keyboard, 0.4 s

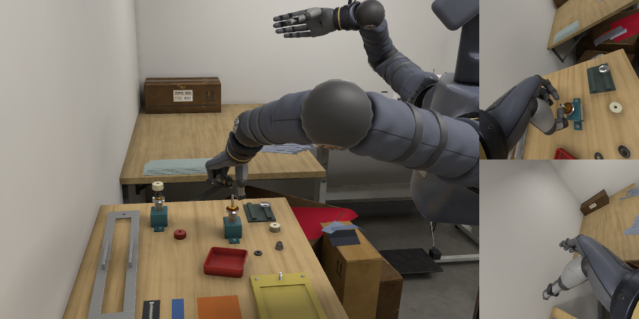R 118 84 1348, -96 17 -20, -20 4 98, 96, tips 15 -12 123, 21 106 124, 4 106 125, -13 107 122, -28 104 102. L -13 447 1021, 0 100 5, 52 4 -86, 10, tips 17 -28 106, 18 -63 107, 6 -44 73, -10 -40 65, -21 -39 59. Base. Camera 545, 0 33 94, 100 -1 0

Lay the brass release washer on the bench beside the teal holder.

L> f24 w1 j1 x2 thumb 0 -2 0 index 0 -1 0 middle 0 0 1 ring 0 0 1 little 0 0 1
